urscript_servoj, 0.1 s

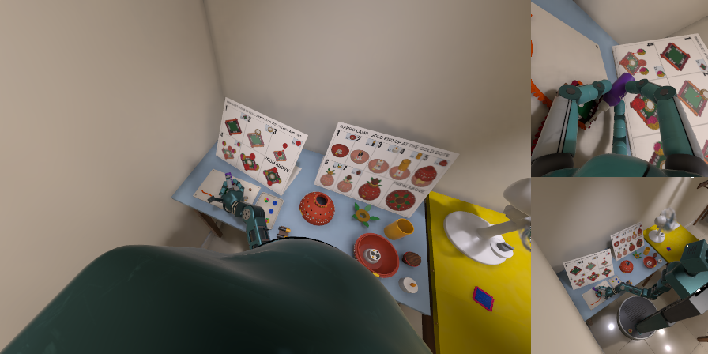R joints -44 -5 100 48 -51 17, 385 384 801, 69 70 -21, 69 -54 49, 27, tips 0 -23 152, 16 10 151, -21 12 153. Torso joints 605. Base. Camera 92 34 1487, 48 27 -84, 48 -87 0
servoj([-0.7611, -0.0871, 1.7380, 0.8377, -0.8921, 0.3007])
rq_move(208)
set_thumb([0.000, -0.023, 0.152])
set_index([0.016, 0.010, 0.151])
set_middle([-0.021, 0.012, 0.153])
set_torso([0.605])
set_base([0.000, 0.000, 0.0000])

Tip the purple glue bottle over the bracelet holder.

servoj([-0.7637, -0.0881, 1.7394, 0.8360, -0.8897, 0.3028])
rq_move(234)
set_thumb([0.000, -0.019, 0.151])
set_index([0.016, 0.009, 0.151])
set_middle([-0.014, 0.011, 0.151])
